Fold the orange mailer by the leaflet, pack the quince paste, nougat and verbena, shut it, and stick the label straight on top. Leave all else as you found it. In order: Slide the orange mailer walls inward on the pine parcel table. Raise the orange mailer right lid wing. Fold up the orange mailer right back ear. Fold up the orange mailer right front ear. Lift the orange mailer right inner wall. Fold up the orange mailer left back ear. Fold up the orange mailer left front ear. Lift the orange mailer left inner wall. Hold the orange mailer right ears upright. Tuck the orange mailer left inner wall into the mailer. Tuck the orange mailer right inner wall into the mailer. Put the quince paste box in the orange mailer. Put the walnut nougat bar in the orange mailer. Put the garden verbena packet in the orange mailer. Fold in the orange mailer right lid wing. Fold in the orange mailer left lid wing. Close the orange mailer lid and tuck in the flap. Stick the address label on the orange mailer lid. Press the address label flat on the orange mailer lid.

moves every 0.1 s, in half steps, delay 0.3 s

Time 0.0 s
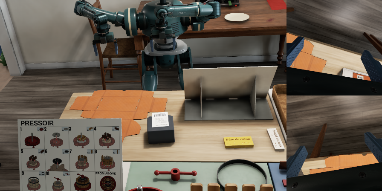C532 R423719725501600500600499496110e386665791 L507709700500600500600500496110e579664719

hold
R500494500 L500494500
R500482500e500482500 L500482500e500482500
R500464500e500464500 L500464500e500464500
R500454500e500456500 L500454500e500456500
R500450500e502454501 L500450500e499454502
R500454500e502456501 L500454500e499456502
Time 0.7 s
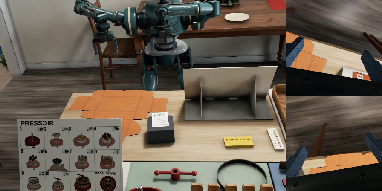C532 R423714725501600499600499496110e386661791 L507704700500600500600500496110e579659719

R500460500e500460500 L500460500e500460500
R500470500e498466499 L500470500e501466498
Re496478498 Le502478496
R500498500 L500498500
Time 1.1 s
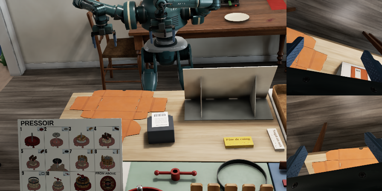C532 R423704726501600500600499496110e386651792 L507694700500600500600500496110e579650719

hold
hold
hold
hold
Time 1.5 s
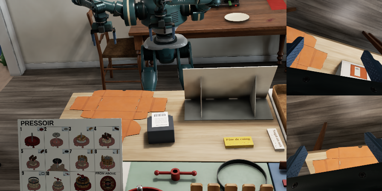C532 R423703725501600500600499496110e386648791 L507693700500600500600500496110e579647719

B501498499
B502493498
B504488497
B506483497
B507479495
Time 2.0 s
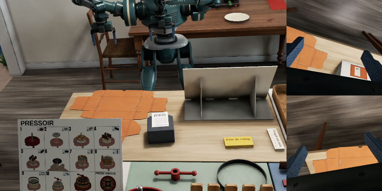C532 R423702725501600500600499496110e386648791 L506692700500600500600500496110e579647718

B508475494
B509471493
B510468493
B511466492
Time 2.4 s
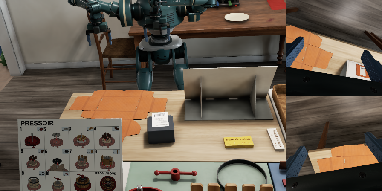C532 R415702724501600500600499495110e379648791 L498692698500600500600500495110e571647716

B511465492
B511465491
B512465491
B512465492
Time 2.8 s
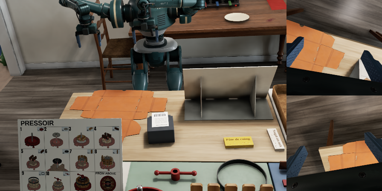C532 R397702723501600500600499492110e360648790 L479692694500600500600500492110e550647709

B511466493
B510468493
B509472493
B508476494
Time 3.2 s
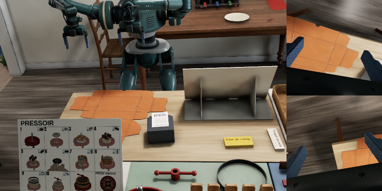C532 R379702721501600500599499490110e344648789 L460692690500600500599500490110e532647704

B507479495
B505484496
B503488497
B502493498
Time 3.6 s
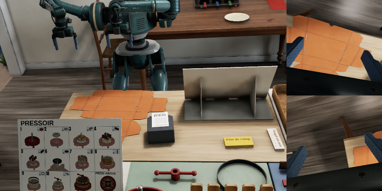C532 R365702721501600500599499488110e332648789 L446692688500600500599500488110e518647700

hold
hold
hold
hold
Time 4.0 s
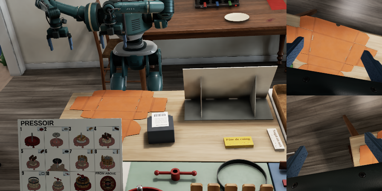C532 R359702721501600499599499487110e329648790 L440692687500600500599500487110e514647699

hold
R446500499497532523460 L515518476496500500460
R400500498490562540460 L532536451493502501460
R419500487476564524460 L538542441492502503460
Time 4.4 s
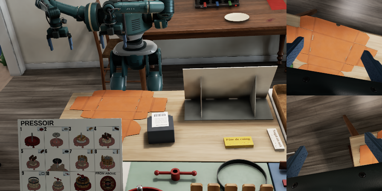C532 R360702721501600499599499487110e329648790 L441692687500600500599500487110e514647700

R459502479465552498460 L537540442490502502460
R496504478468532479460 L536540444490502502460
R522506480474512471460 L534540443490500502460
R540504476473504461460e497534532 L537542442490500502460
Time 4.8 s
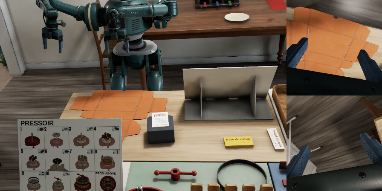C532 R345702719482598494587513453091e329648793 L446699679499600496599500486091e519651698

R551500468469502450460e505514539 L537540442490502502460
R558494453465502437460e506512532 L536540444490502502460e523518499
R561492435461500428460 L536540444491500500460e522516500
R556506414467496433463 L534540443493500501463e519520498
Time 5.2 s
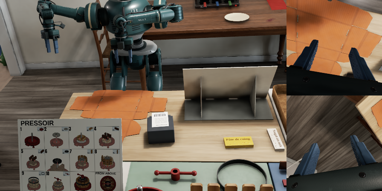C532 R349703714502596474578482441055e326660801 L454708666498599488599500485055e526656697

R552528399478488446500 L535540441492502503500
R553554397492480469500 L535542441490502502500
R554572404499476493500 L536542444490500502500
R551584410504476513500e517614367 L536540444490502502500
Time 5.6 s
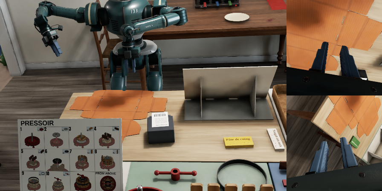C532 R363704697550571450554430454015e323672796 L463718652497598481599500484015e532662697

R548588412506476528500e534582365 L537540442490502502500
R542586409506478541500 L537540445490500502500
R535586406503480551500 L535540446490500502500
R530578398499482563500 L536540444490502502500
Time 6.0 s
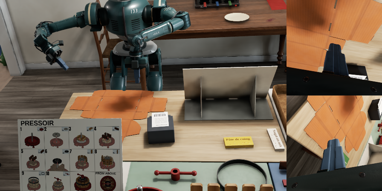C532 R373718679561568459557427463000e324692774 L470726641496597475598500483000e535667696

R524566393496486572500 L537540442490502502500
R519544386490490580500 L537540442490500502500e496520498
R513522392485492578500 L533536449490502502500
R506506431488496550500 L520522470
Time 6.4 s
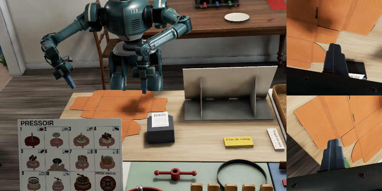C532 R382737658538587470584454473000e337701745 L478735628494595469598500482000e536673696

L506506489
R494500499498502504500
hold
R500506500 L500506500
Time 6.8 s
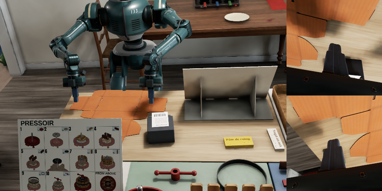C532 R386743637494593464598499481000e356698724 L485743618493593463598500481000e535678696

R502534496 L497536496
R501564494 L495562493
R501564494 L497560494
R502544496e507512499 L497544496
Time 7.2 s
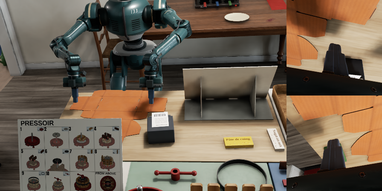C532 R386743637493593463598500481000e356698724 L484743618493593463598500481000e535678696

R501530498 L498532499
R500528500 L500528500
R499518502 L501516498
hold
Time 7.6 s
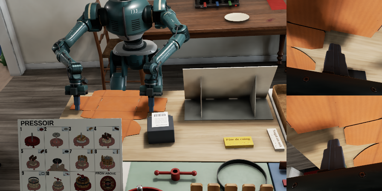C532 R386755636493593463598500481000e358703724 L483755617493593463598500481000e532685695

hold
R506506505 L497502505
R512504511 L494502512
R518504514 L491500518
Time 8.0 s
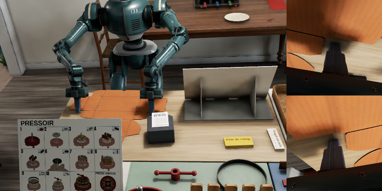C532 R386758636493593463598500481000e358704724 L483758617493593463598500481000e531687695

R519504516 L492500520
R517504527501498498500 L500500531500498500500
R512504538 L506500546497496501500e537482508
R508504545500496500500 L509502552e543478513
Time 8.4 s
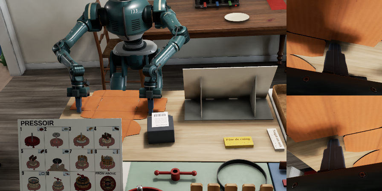C532 R388758637492592462598500481000e358704725 L482758619493593463598500481000e532686695

R507504542 L510502550500498500500
R507506542500496500500 L510502550500496500500
R507508544500496500500 L510504550498496499500
R507508544500496500500 L509504552497496501500
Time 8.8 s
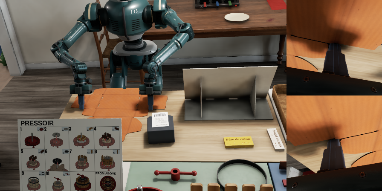C532 R391758644493592461598500482000e353705729 L483758628493592461598500482000e539683697

R507508542 L509506552
R507506542502496501500 L510506550500496500500
R507506539499496502500 L509506548498496499500
R503506524 L507506531
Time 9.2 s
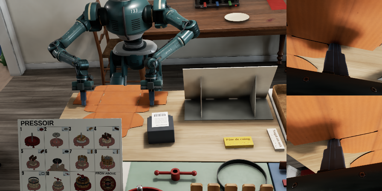C532 R392758653494591459599499485000e348706734 L485757639494591459599500485000e547681700

R502506510
hold
R499506502
R498498504503500499540 L497500505503500499540
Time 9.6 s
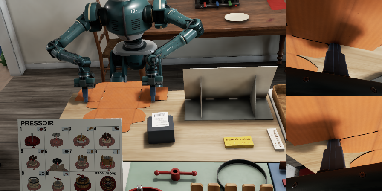C532 R394758660495590457599500487000e345707738 L487757648494590457599500487000e553681703

R499460506503500499540e491476495 L484480526503500499540e496482498
R497420505499500497540 L466460548500502500540
R497426492493494474540 L453458557500502500540
R496456473489488447540 L444474556500502500540
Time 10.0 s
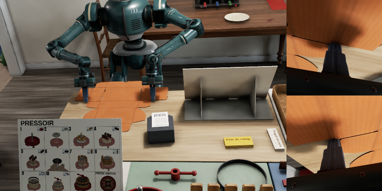C532 R394755661495591458599500487007e344705738 L485756651495591458599500487008e553680703

R493478458487484435540 L437492555500500500540
R493482449484482431540 L432502557500500500540e448504475
R493484444483482428540 L429508558501500498540e438504472
R489486443480482429540 L430510556501500498537e432506474
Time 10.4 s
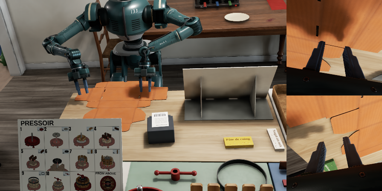C532 R393743656528584453594467496043e338703745 L473750664494590458599500486044e548678700

R490486445481484432539 L434508554
R493486449483486437500 L438508551
R496490460486488450500 L449506541
R496494473491490466500 L465504529
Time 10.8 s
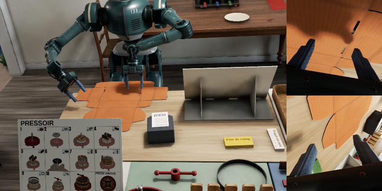C532 R391740644571551451564424513079e342713746 L458751676495591458599499486080e533679695

R496494478493494474500 L473502522
R498494478493494474500 L476502521
R495498479493494474500 L476504521e474502498
R496496482495496479500e546474445 L479508518e474502498
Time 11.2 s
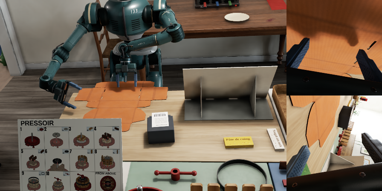C532 R390738637586522454536410524100e354718736 L449752684495591458599499486090e523682693

R500498491497498489500 L488520510e485510499
L497530501e493518501
L500534500e497518501
R507500499502500501495 L500530500
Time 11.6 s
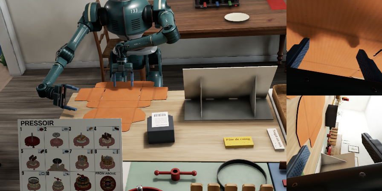C532 R390738634590507457521407529100e363714726 L445755687495591458599499486090e518683693

R534502495 L500520500
R559502490
R568500490
R561500491500500500460
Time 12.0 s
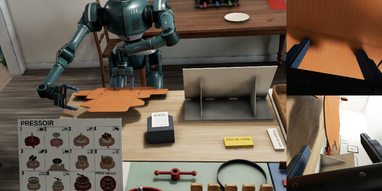C532 R393738633590507457521406528095e363715727 L445760687494591458599500486090e517687693

R534502495500500500460
R510500498500500500460
R497500501500500500460
R497500501500500500460
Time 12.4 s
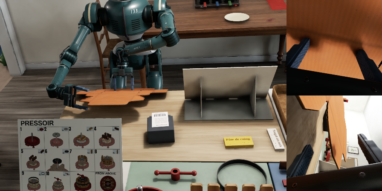C532 R405738632590507457521406528081e365719728 L445760687494591458599500486090e517687693

R500500500500500500460
R500500500500500500460
R500502500500500500460
hold
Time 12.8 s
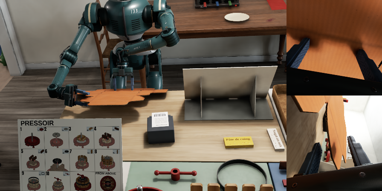C532 R405738632590507457521406528041e366720728 L445760687494591458599500486090e517687693

hold
hold
hold
hold
